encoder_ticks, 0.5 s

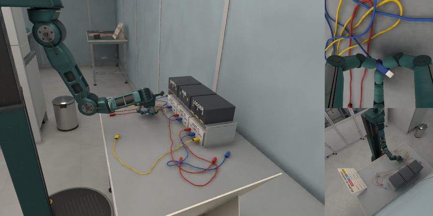R joints 22 14 91 65 -84 110, 531 -2 20, 27 38 -89, -51 -72 -46, 16, tips 0 -14 135, 15 8 136, -15 9 137. Torso joints 663. Base. Camera -25 -1034 596, 48 77 -42, 85 -52 3
2296,2211,3086,2786,1092,3295,16,0,-14,135,15,8,136,-15,9,137,663,0,0,2048

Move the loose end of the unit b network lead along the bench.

2469,2090,3293,2825,976,3333,1,0,-7,130,1,0,125,0,0,125,663,0,0,2048
